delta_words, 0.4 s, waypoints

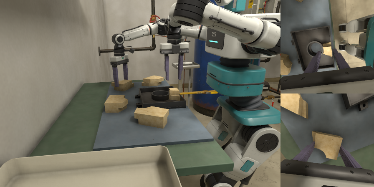R -130 304 1101, 0 100 0, -46 0 -89, 94. L 156 231 892, 0 100 0, 100 0 8, 51. Base. Camera 356, -1 33 94, 100 4 0

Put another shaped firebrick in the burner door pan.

R up 1 close 10 L up 3 tipaway 0
